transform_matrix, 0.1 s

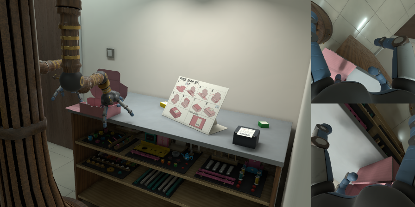R 542 -143 847, 35 -20 -91, 5 98 -19, 195, tips 0 -117 175, 140 0 160, -1 141 160, -34 0 124. L 591 364 868, 0 20 -98, 4 98 20, 176, tips 0 57 178, 141 0 160, 0 -138 161, -33 0 132. Base. Camera -819 -1174 1447, 84 46 -29, 49 -87 4
right matrix: -0.935 0.047 0.353 0.542 -0.026 0.980 -0.198 -0.143 -0.355 -0.195 -0.914 0.847; gripper: 0.195; thumb: 0.000 -0.117 0.175; index: 0.140 0.000 0.160; middle: -0.001 0.141 0.160; ring: -0.034 0.000 0.124
left matrix: -0.999 0.041 0.002 0.591 0.041 0.980 0.196 0.364 0.006 0.196 -0.981 0.868; gripper: 0.176; thumb: 0.000 0.057 0.178; index: 0.141 0.000 0.160; middle: 0.000 -0.138 0.161; ring: -0.033 0.000 0.132
base: 0.000 0.000 0.000

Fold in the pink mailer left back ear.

right matrix: -0.941 0.061 0.333 0.539 -0.049 0.949 -0.311 -0.146 -0.334 -0.309 -0.890 0.833; index: 0.140 0.000 0.161; middle: 0.004 0.131 0.167
left matrix: -0.988 0.150 0.032 0.651 0.154 0.967 0.202 0.367 -0.001 0.205 -0.979 0.869; middle: 0.000 -0.140 0.160; ring: -0.033 0.001 0.132
